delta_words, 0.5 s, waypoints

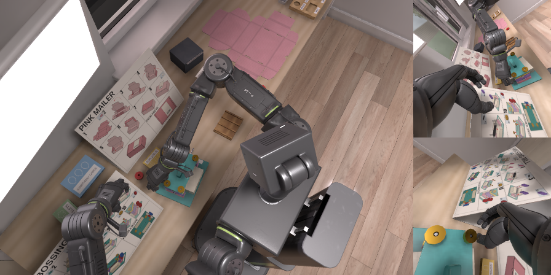R -147 1064 255, 0 100 0, -80 0 -60, 17, tips 9 28 102, 20 57 105, 5 58 105, -8 35 49, -19 34 45. L -228 854 160, 0 100 0, -17 0 -99, 40, tips 12 -13 104, 20 -66 105, 6 -66 105, -8 -34 55, -18 -33 50. Base. Camera 1178, 2 92 38, 100 -2 0

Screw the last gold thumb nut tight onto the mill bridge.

R right 19 down 1 near 11 tipaway 0 open 15t504485503i500500500m500500500r500500500l500500500 L right 1 tipaway 0 close 1t500501500i500500500m500500500r500500500l500500500 B500500500
